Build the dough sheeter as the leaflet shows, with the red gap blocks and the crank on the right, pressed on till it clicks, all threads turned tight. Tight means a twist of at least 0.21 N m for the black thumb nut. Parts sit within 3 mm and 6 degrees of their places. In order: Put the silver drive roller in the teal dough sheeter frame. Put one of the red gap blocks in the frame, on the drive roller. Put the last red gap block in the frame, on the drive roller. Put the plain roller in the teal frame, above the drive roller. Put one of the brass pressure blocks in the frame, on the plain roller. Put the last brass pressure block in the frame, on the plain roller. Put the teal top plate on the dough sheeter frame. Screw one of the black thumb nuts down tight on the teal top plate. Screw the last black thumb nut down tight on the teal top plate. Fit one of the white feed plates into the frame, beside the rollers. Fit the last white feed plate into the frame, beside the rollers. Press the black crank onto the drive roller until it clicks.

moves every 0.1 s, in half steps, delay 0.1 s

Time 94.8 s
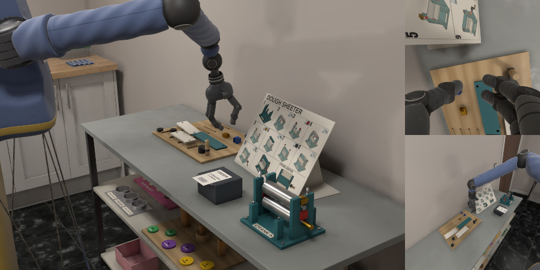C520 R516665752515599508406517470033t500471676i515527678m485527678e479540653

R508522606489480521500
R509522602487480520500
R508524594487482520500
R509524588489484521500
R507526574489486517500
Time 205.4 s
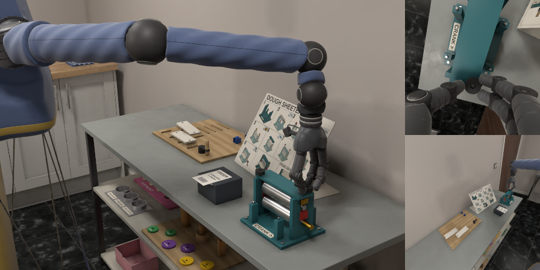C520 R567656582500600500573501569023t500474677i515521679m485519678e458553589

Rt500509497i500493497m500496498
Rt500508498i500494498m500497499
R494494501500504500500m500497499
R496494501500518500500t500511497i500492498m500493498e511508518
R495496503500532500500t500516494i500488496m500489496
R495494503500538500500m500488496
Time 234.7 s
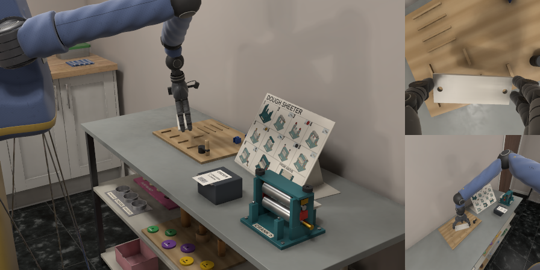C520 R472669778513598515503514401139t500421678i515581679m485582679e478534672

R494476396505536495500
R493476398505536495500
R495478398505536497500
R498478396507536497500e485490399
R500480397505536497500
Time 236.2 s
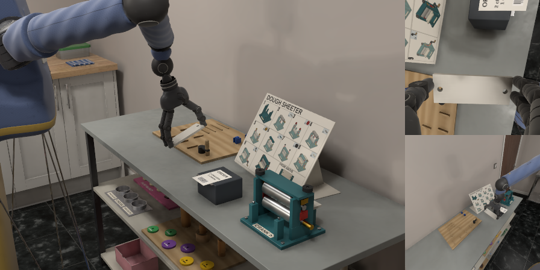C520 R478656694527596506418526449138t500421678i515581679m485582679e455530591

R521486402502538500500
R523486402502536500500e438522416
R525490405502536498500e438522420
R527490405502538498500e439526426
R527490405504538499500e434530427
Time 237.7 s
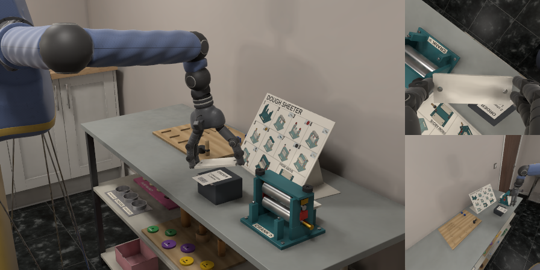C520 R507653615515599497415515551138t500421678i515581679m485582679e415549548

R551508419507534509500
R555510421504536511500e520494513
R558516424504536511500e536488526
R563520431506534511500e547492534
R564530437506532513500e556498541
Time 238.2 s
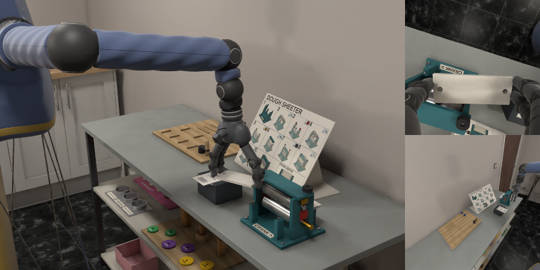C520 R521658597504600500433503574138t500421678i515581679m485582679e422548552

R565538445504528511500e571500553
R558540464501522506500e567504553
R545538483499514504500e557510547
R531532499500508502500e543512537
R519526505
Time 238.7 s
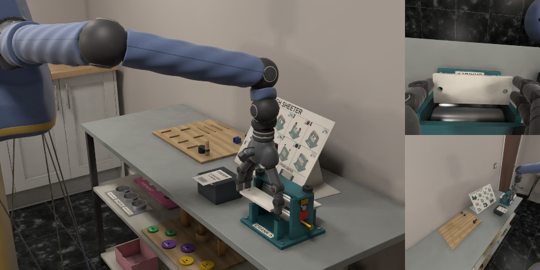C520 R535669588496600503448495585138t500421678i515581679m485582679e436548564

R509512505
hold
hold
hold
R498496502
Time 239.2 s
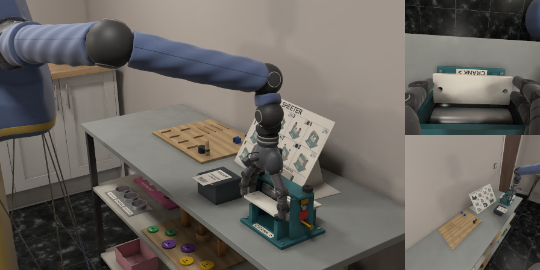C520 R537671588497600503448496585138t500421678i515581679m485582679e438549565

hold
R496502501
R496510501500500498500
R496514501e502526498
R496514499500500498500e502526498
R494514499e504522501
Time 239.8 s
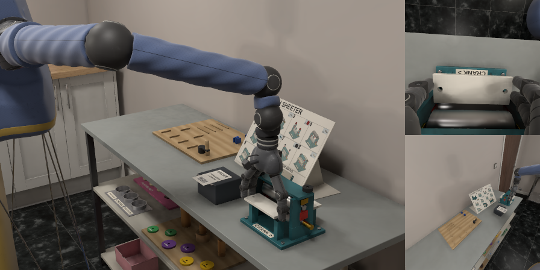C520 R537674589498600503448496585138t500421678i515581679m485582679e437552564

R496510501
R498506502
hold
hold
hold
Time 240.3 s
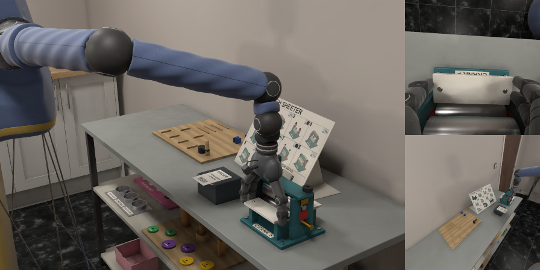C520 R537676588498600503448496585138t500421678i515581679m485582679e437554564

R496498501t500512502i500491502m500492502
Rt500504501i500497501m500497501
Rt500499500i500501500m500501500
Rt500498500i500502500m500502500
Rt500497500i500503500m500503500
Rt500496500i500504500m500504500
R498496502t500494500i500504500m500504500
Rt500494500i500502500m500502500
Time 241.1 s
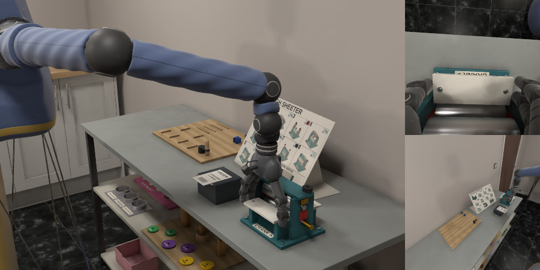C520 R537677588498600503448496585150t500415677i515587678m485587678e437554564

Rt500496499
hold
R496492501
R490474497
R481452495498500498500t500505500i500496500m500497500
R465432505497502493500t500513500i500488500m500489500
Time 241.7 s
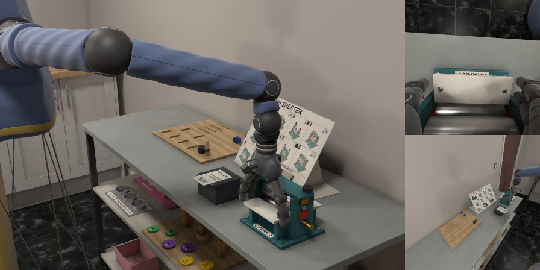C520 R536674588498600503448496585152t500411677i515588678m485588678e434553561

R450424523496508489500m500489500
R440434551493512483500t500510499i500489499m500490499
R434452577489516478500t500506499i500489499m500490499e444500459
R435470593491518476500t500505500i500489500m500490500
R438480600495520479500t500505500i500488500m500488500
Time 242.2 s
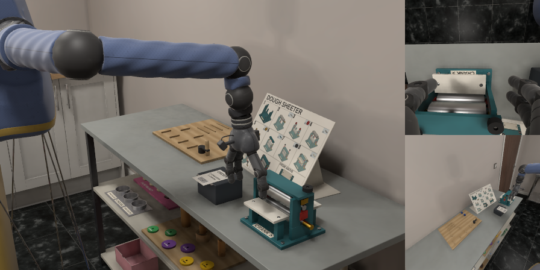C520 R522658599514599495457510590122t500427676i515570678m485571678e418552549

R440490602501520482500t500506500i500487500m500488500
R446492603503518482500t500508500i500488500m500489500
R448496603506518487500t500508500i500488500m500488500e515494510
R449498606509518491500t500509500i500488500m500488500e526488518
R453500608511518494500t500509500i500488500m500488500e535486526
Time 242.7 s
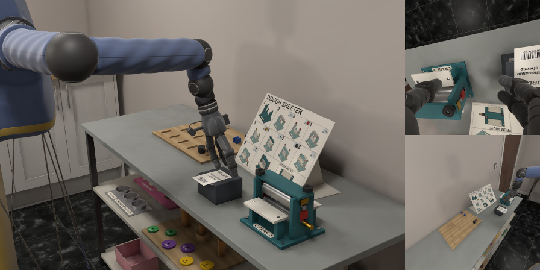C520 R508656626529595492477515596095t500436676i515552678m485555678e421551551

R453504608512518498500t500509500i500488500m500488500e543488533
R457506607512518500500t500509500i500488500m500488500e550488540
R461506607514518502500t500509500i500489500m500488500e554484547
R463508608514518502500t500512500i500495500m500490500e557486553
R465506608514518502500t500512500i500495500m500495500e558486557
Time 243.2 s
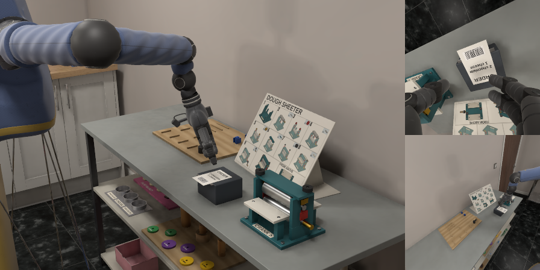C520 R497659657530595497496505600061t500452676i515535678m485536678e436546564

R467508610514516502500t500512500m500496500e559490562
R469510611514516502500t500503500i500499500m500499500e560496568
R471512609512518502500t500503499i500496499m500495499e560500568
R475512608512518502500t500503500i500499500m500499500e558498572
R477514610512518502500t500504500e559500580
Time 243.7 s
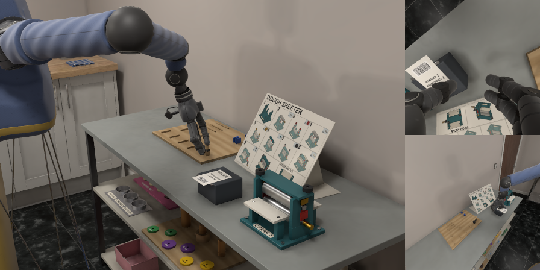C520 R490662684529596502511495599048t500461676i515531678m485531678e454543585

R477514612510518502500t500504500e561504592
R479516612506518501500i500498500m500498500e563506605
R483516613502518500500t500507499i500494499m500494499e564508623
R486518607498518498500t500501500i500501500m500501500e559518627
R486518601495518495500e554518638
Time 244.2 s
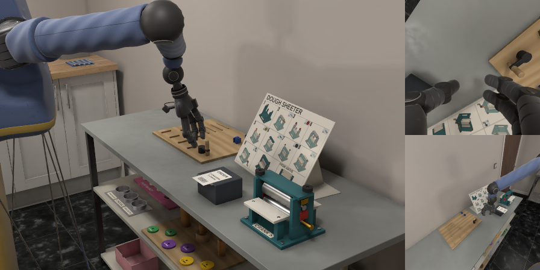C520 R485668716529596501529490595037t500468676i515528677m485528678e472544618

R488518593493518495500t500498501e544512646
R488516589489516492500e536502647
R491518586489514490500e526504650
R495518582488514488500e517512652
R496520578486516488500e509516655
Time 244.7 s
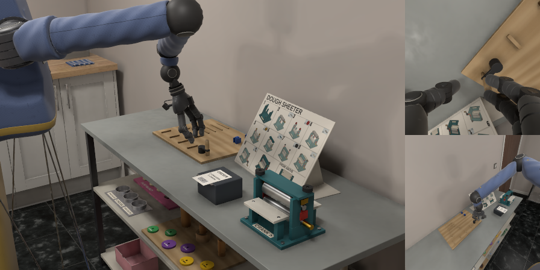C520 R484673737534593489542495591043t500466677i515532678m485532678e480545659

R497524572486514488500e499510650
R502524555487510490500e490492628
R503518533493506493500e489486587
R500506514497502495500
R498500502
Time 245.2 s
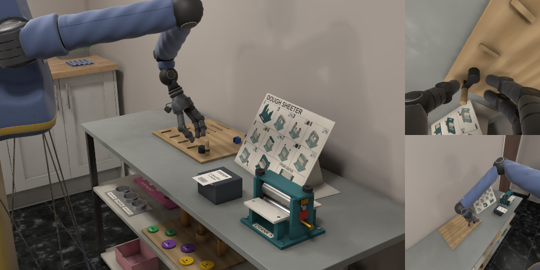C520 R484678751540589476551501586043t500466677i515532678m485532678e479544688

hold
hold
R505514497502498500500e497494504
R511532492502496498500e497488506
R516536490502496498500e494480515
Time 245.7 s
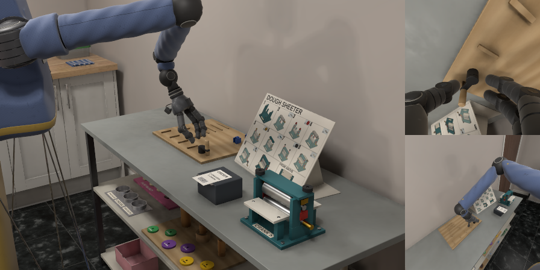C520 R485681750540588477550500587043t500466677i515532678m485532678e478542689

R515532492e493480519
R511526492500498500500e499500506
R509524493e505518493
R507514495e503512494
Re503508494
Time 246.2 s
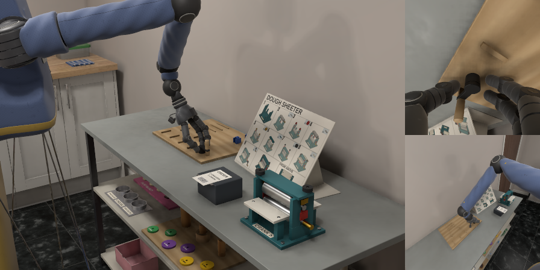C520 R490689748541588478548499588043t500466677i515531677m485532678e478541692

Ri500501501
Rt500504500i500497501m500496500
Rt500505500m500495500
Rt500505500i500496501
Rt500505500i500495500m500495500
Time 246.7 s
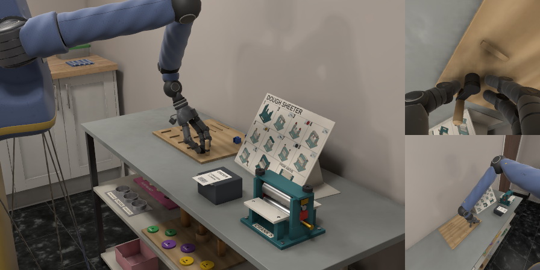C520 R490689748541588479548499588036t500471677i515530678m485528678e478541691

Rt500505500m500495500
R496502499t500505500i500495500m500495500
Rt500501500i500495500m500495500
Rt500499500i500495500m500495500
Ri500494500m500495500
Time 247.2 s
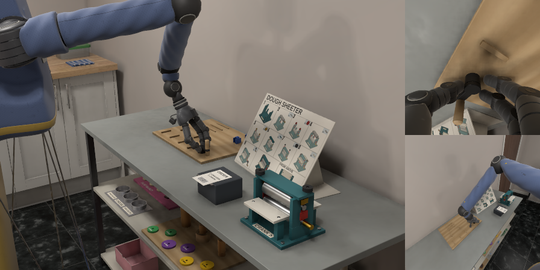C520 R490689748541588479548499588028t500474677i515528678m485522678e478541691

Rm500495500
Ri500494500m500499500
Ri500494500m500501500
Ri500494500
Ri500494500
Ri500494500
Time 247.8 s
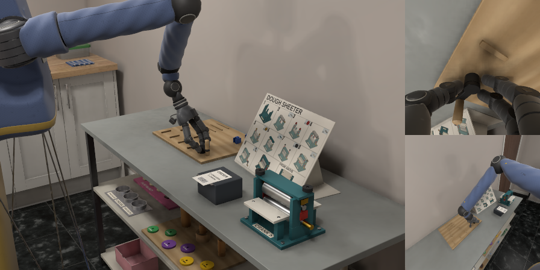C520 R490689748542588479548499588027t500473677i515524679m485520678e478541691

Ri500493500
hold
Ri500493499
Ri500492499
hold
Rt500506498i500495498m500496498
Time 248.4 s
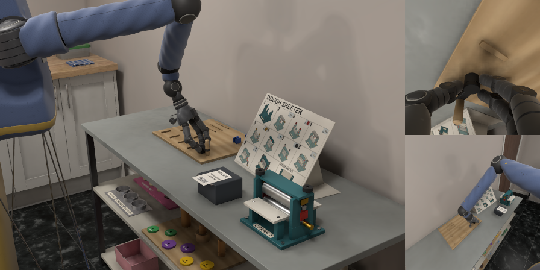C520 R490689748542588479548498588025t500473677i515519679m485520678e478541691

Rt500516494i500488495m500488496
Rt500526490i500481492m500481493
Rt500527488i500478491m500480492
Rt500525489
hold
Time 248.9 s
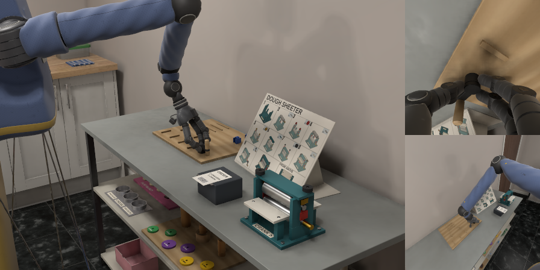C520 R490689748541588478548499588019t500476676i515518678m485517677e478541691

hold
R496484499
R496466497
R501448492504500503500t500522491i500480492m500483493e497462465
R507436481507500505500t500517494i500484494m500487495
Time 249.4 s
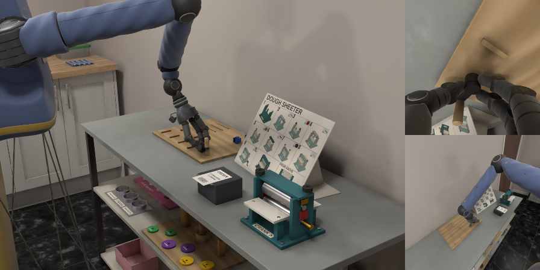C520 R490685748541589478548499588019t500477676i515518678m485517677e477536688

R514426464515500508500t500518493i500483494m500486495
R520420448519500511500
R521424444521500511500t500521492i500481493m500484494e488458340
R520428450519500511500t500524490i500479492m500482493e480464351
R514444464515500508500t500525489i500478491m500481492e481480384
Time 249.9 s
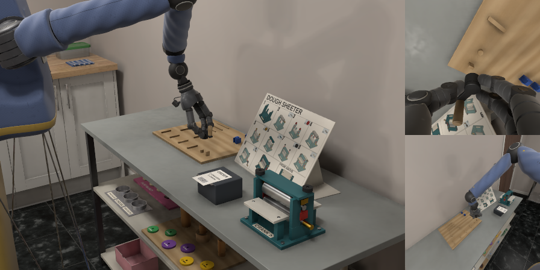C520 R495665735533594494548489587019t500476676i515518678m485517677e475524652

R510460477509500505500
R504480490506500503500
hold
hold
Rt500520492i500482493m500485494
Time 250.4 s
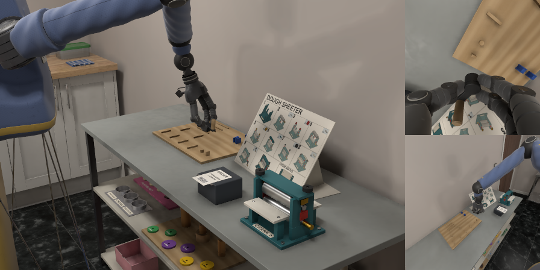C520 R496660732530595499549486586019t500476676i515518678m485517677e473522641

Rt500517494i500485494m500487495
hold
B500498500
R498496502 B500493500
B500485500
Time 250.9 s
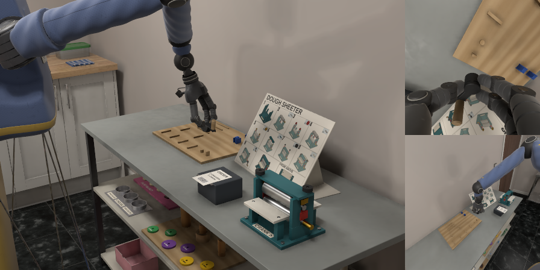C520 R497660730530595499549486586019t500476676i515518678m485517677e473522640

B500476500
B500469500
B500463500
B500457499
B500452499
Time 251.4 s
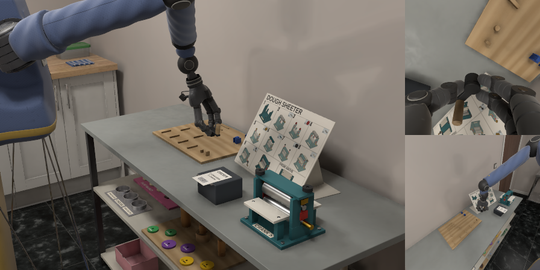C520 R502660714530595499549486586019t500476676i515518678m485517677e478522623

B500449500
B500447500
B500447499
B500448499
B500450499
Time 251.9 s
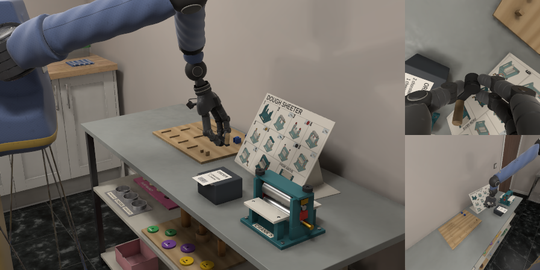C520 R510660687530595499549486586019t500476676i515518678m485517677e486522596

B500454499
B500459499
B500464499
B500471500
B500479500
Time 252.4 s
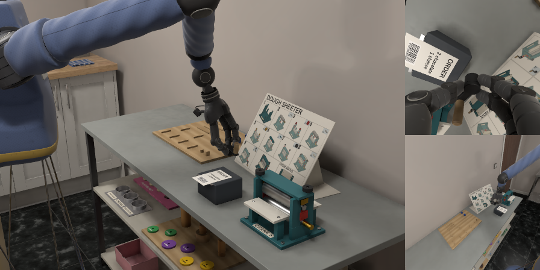C520 R515660666530595499549485586019t500476676i515518678m485517677e491522576

B500487500
R495496503498500500500
hold
hold
hold
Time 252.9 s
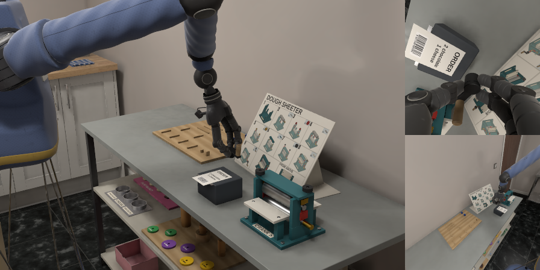C520 R516659664530595498549486586019t500476676i515518678m485517677e492522573

hold
R507498477
R513496453502500500500
R507498424506500503500e477514394
R496500400510500503500e464522361
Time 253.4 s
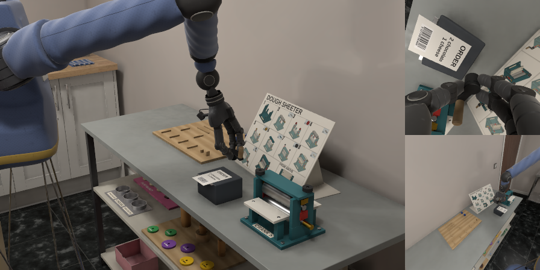C520 R518660654529596500549485586019t500476676i515518678m485517677e490523561

R484500390512500504500e450524343
R476500389512500504500e440530344
R471502393510500503500e434534357
R469504394505502505500e432530373
R471504397500502502500
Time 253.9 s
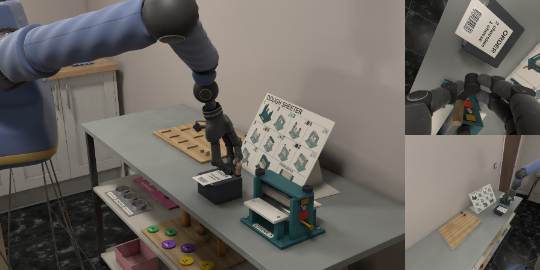C520 R512661622526596509550479584019t500476676i515518678m485517677e474530523

R473506395496504499500t500519493i500484494m500486495
R473508397492504499500e436560401
R477508394488504496500t500517493i500485494m500487495e437580408
R484508390486506496500t500520492i500483493m500485494e437566420
R494508392488506496500t500523491i500481492m500483493
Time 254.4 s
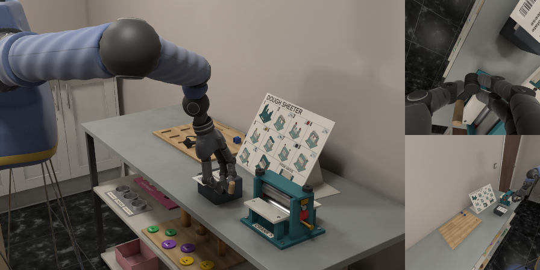C520 R507664596528596502553483583019t500476676i515518678m485517677e456544497

R505510396490506499500t500525489i500479491m500481492
R517512397492506499500t500523491i500480492m500483493
R533514402492506499500t500523490m500482492
R550514408494506497500t500521492i500482493m500484494
R568516423496506497500t500523490i500480491m500482492
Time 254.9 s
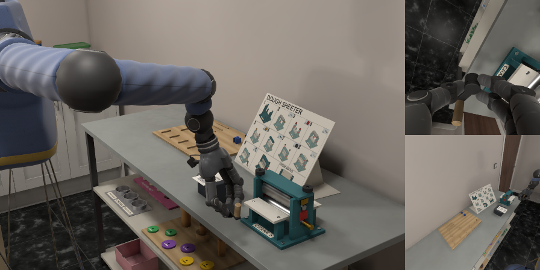C520 R514668568529596495557487581019t500476676i515518678m485517677e440554483

R582516435498504498500t500525489i500479491m500481492
R588516452510502503500
R586512466523500509500
R574508477530500513500
R563506485534498515500
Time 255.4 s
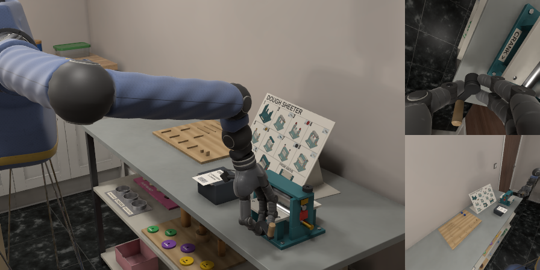C520 R537673555521597511560479577019t500476676i515518678m485517677e438557481

R553504494534496515500
R551504497534496515500
R547506497534498515500
R547506497534498515500
R545506499534496515500e551504540
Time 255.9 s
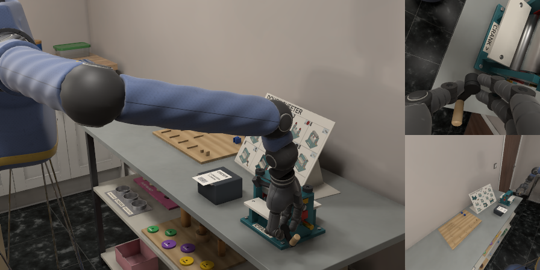C520 R549675555507592538561466571019t500476676i515518678m485517677e445559486

R542506500534496517500t500522491i500481492m500483493e560512547
R542506502534496517500t500520492i500483493m500485494e567520552
R540510504532498517500t500518493i500484494m500486495
R540508506532498517500t500517493i500485494m500487495
R538510506534496517500t500518493i500484494m500486495
